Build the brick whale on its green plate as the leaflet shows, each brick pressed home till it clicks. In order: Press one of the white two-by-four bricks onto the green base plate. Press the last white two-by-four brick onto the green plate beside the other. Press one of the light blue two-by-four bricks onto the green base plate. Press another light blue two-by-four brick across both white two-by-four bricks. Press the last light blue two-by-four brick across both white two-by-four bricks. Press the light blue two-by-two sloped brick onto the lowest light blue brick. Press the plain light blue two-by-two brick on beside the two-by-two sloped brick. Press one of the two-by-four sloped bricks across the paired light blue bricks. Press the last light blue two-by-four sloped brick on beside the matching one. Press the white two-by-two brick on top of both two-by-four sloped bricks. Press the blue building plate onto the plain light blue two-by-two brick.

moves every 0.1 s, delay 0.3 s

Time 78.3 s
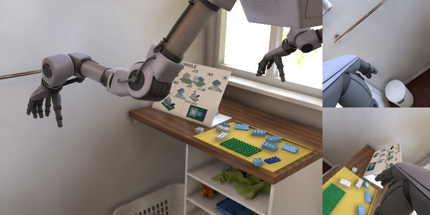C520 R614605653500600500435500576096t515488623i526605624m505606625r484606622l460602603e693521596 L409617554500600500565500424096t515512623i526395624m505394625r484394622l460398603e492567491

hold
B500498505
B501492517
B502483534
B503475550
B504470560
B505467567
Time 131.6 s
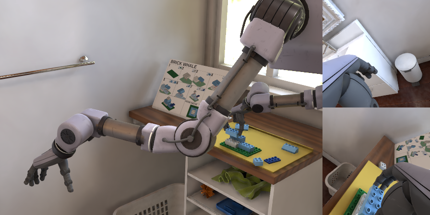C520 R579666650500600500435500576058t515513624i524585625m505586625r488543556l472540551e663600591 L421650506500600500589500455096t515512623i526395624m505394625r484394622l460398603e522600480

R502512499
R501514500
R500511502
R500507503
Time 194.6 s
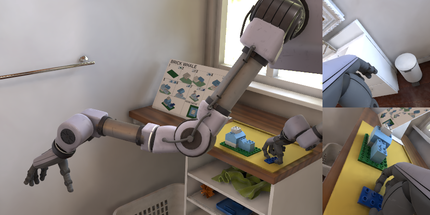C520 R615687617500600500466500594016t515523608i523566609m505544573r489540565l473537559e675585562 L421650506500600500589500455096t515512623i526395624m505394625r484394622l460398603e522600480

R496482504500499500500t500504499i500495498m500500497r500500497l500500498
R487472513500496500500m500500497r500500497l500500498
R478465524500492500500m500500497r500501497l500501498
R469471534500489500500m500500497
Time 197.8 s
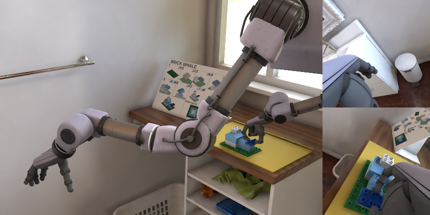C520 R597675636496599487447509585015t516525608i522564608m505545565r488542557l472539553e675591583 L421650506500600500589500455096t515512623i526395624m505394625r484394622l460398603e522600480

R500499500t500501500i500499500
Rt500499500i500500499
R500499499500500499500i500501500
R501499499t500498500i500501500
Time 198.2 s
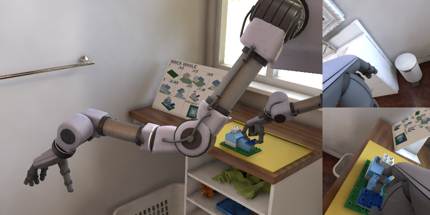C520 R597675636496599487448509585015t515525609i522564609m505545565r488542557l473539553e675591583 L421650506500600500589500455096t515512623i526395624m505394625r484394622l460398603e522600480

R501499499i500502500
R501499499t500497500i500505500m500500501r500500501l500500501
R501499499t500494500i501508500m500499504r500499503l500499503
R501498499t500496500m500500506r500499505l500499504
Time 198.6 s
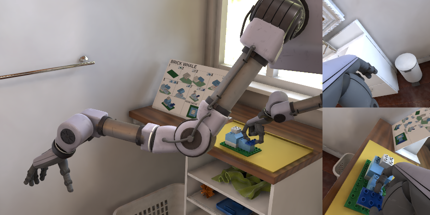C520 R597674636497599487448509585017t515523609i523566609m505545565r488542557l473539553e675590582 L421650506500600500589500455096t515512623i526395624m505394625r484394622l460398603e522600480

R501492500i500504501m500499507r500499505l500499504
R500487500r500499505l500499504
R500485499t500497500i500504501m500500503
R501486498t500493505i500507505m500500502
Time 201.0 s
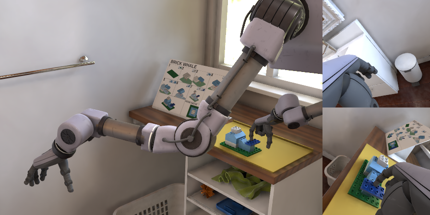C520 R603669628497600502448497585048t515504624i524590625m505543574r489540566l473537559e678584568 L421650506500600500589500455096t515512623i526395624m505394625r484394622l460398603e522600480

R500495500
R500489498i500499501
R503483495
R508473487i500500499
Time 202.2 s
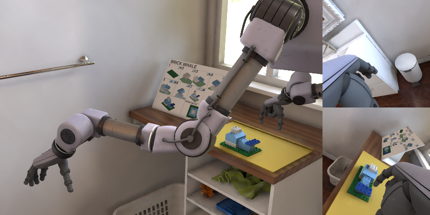C520 R609644618500600500448500586048t515504624i524589625m505543574r489540566l473537559e682568550 L421650506500600500589500455096t515512623i526395624m505394625r484394622l460398603e522600480

hold
hold
hold
hold
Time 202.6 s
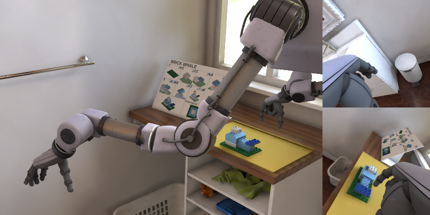C520 R609643618500600500448500586048t515504624i524589625m505543574r489540566l473537559e682568549 L421650506500600500589500455096t515512623i526395624m505394625r484394622l460398603e522600480

hold
hold
hold
hold
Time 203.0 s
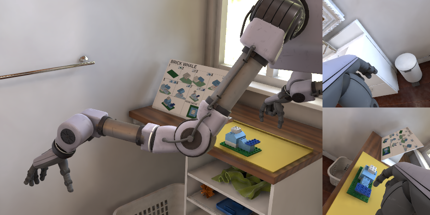C520 R609643618500600500448500586048t515504624i524589625m505543574r489540566l473537559e682568549 L421650506500600500589500455096t515512623i526395624m505394625r484394622l460398603e522600480

hold
hold
hold
hold
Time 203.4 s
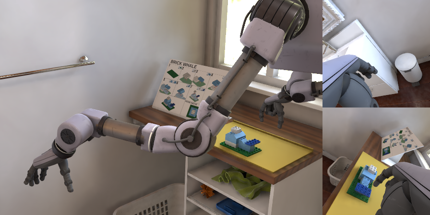C520 R609643618500600500448500586048t515504624i524589625m505543574r489540566l473537559e682568549 L421650506500600500589500455096t515512623i526395624m505394625r484394622l460398603e522600480

done
